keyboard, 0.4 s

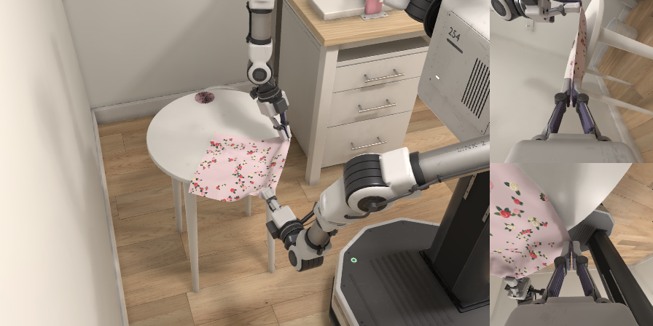R 119 983 1139, 36 92 -18, 77 -18 62, 1. L 63 1012 925, -39 3 92, 27 96 8, 2. Camera 1662, 0 70 72, 100 0 0

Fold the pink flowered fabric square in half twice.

R> d7 f25 s2 i3 q2 L> d5 f13 s1 k2 e1 j6 z3
